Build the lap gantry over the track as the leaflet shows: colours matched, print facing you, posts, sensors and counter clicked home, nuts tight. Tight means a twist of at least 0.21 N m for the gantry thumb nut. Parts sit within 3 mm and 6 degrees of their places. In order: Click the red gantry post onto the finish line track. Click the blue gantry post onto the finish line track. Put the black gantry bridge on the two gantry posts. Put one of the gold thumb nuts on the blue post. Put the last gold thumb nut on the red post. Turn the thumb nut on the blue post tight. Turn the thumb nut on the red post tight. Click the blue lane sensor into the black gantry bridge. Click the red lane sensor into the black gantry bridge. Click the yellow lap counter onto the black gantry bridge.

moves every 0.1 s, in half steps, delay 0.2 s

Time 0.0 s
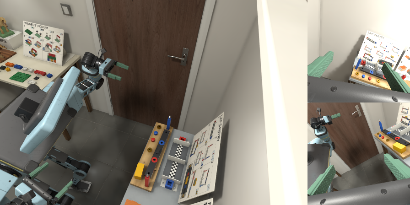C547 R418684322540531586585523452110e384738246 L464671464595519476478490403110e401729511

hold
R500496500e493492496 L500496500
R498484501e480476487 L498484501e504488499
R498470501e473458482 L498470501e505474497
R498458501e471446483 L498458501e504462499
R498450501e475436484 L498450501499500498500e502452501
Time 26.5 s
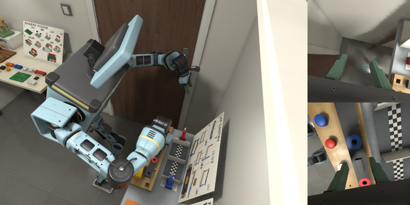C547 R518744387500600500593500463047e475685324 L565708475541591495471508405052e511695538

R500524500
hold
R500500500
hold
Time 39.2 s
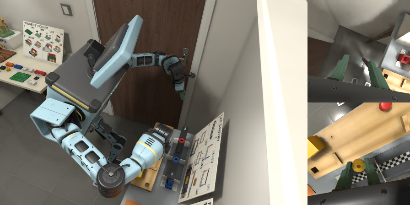C547 R520737371501600500554499584026e469676314 L554716464532595496489500401044e514693535

R529428428500454500500 L434544439492466519500e524502457
R530434426500454500500 L432544439495466520500e524506448
R531442421500452500500 L432544439497466519500e521510445
R530468426500454500500 L434544439496466518500e521508445
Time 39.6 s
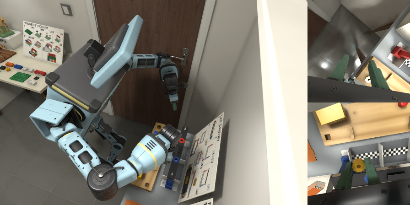C547 R525720356501600500523500597026e465668310 L540725450520598498516494401044e519691527

R523506440498458501500 L434544439498466517500e517516440
R516522460498470501500 L437540442498468517500e511528439
R508512481 L443536447500470516500
L459526461501478512500
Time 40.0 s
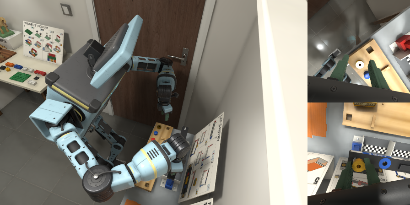C547 R531716341500600500491500600026e462666308 L525735436507600499541496409044e524693514

L481510482
hold
hold
R500500500500498500500
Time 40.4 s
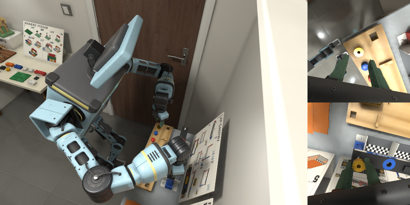C547 R531717340500600500488500599026e462666307 L518739430501600500552500415044e525699505

L500500500
R500500500500500500500
L501506502
L502518501500498500500
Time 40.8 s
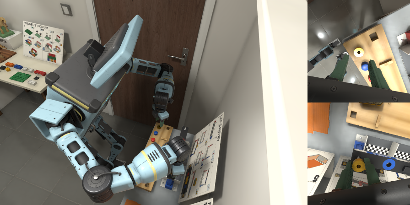C547 R531717340500600500488500599026e462666307 L518739430500600500552500415044e525699505

L504530501
L502538501
L501542502
L501546502
